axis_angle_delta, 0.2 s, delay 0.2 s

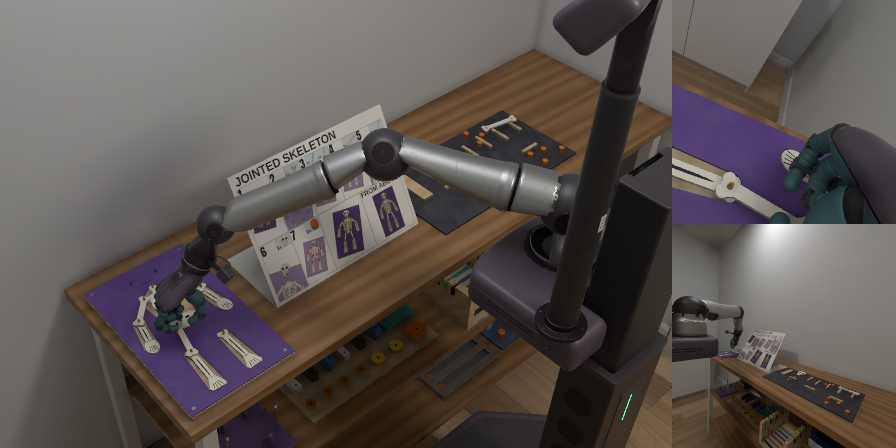R 516 576 50, -9 -4 -100, 21 98 -5, 9, tips 18 30 106, 18 64 108, 7 43 74, -10 40 66, -22 39 59. Base. Camera -564 1105 1364, 57 -49 -66, -65 -76 0

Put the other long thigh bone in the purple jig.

position: -3.4 -8.7 4.0; rotation: -0.02 -0.20 -0.98 7.6; gripper: 0.9; index: 0.0 0.0 0.0; middle: 0.0 0.0 0.0; ring: 0.0 0.0 0.0; little: 0.0 0.0 0.0
